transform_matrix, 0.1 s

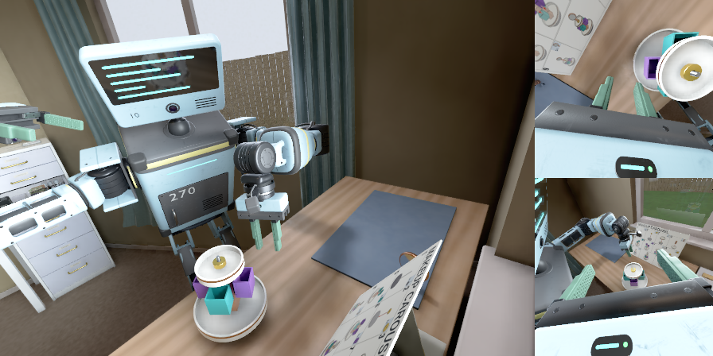R 342 -266 547, 48 81 -34, 87 -49 6, 110. L 550 51 219, 14 -9 -99, -77 -63 -6, 37. Base. Camera 965 -141 589, -81 42 -40, 51 85 -14
right matrix: 0.115 0.870 0.479 0.342 0.327 -0.488 0.809 -0.266 0.938 0.063 -0.340 0.547; gripper: 0.110
left matrix: 0.616 -0.775 0.143 0.550 -0.772 -0.630 -0.086 0.051 0.157 -0.058 -0.986 0.219; gripper: 0.037
base: 0.000 0.000 0.000

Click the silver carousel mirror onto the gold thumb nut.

right matrix: 0.115 0.870 0.479 0.342 0.327 -0.489 0.809 -0.266 0.938 0.064 -0.341 0.547
left matrix: 0.688 -0.695 0.208 0.577 -0.690 -0.715 -0.107 0.097 0.223 -0.070 -0.972 0.212
